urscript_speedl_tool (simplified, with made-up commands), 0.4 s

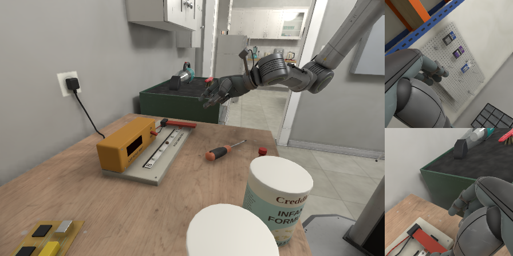R 51 187 644, -75 65 -12, -16 0 99, 48, tips 20 11 148, 18 101 150, 8 52 88, -12 47 78, -26 47 71. L 483 59 -171, -98 -17 6, -2 42 91, 114, tips 18 13 147, 25 -124 148, 5 -124 149, -15 -125 145, -33 -123 122. Camera 315, 1 42 91, 100 -3 0

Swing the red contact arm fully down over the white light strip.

right: speedl(in_tool([0.001, 0.000, 0.000, 0.00, -0.01, -0.01]), a=5)
right: rq_move(148)
right: set_thumb([0.000, 0.000, 0.000])
right: set_index([0.000, 0.000, 0.000])
right: set_middle([0.000, 0.000, 0.000])
right: set_ring([0.000, 0.000, 0.000])
right: set_little([0.000, 0.000, 0.000])
left: speedl(in_tool([0.000, 0.000, 0.000, 0.00, 0.00, 0.00]), a=5)
left: rq_move(0)
left: set_thumb([0.000, 0.000, 0.000])
left: set_index([0.000, 0.000, 0.000])
left: set_middle([0.000, 0.000, 0.000])
left: set_ring([0.000, 0.000, 0.000])
left: set_little([0.000, 0.000, 0.000])
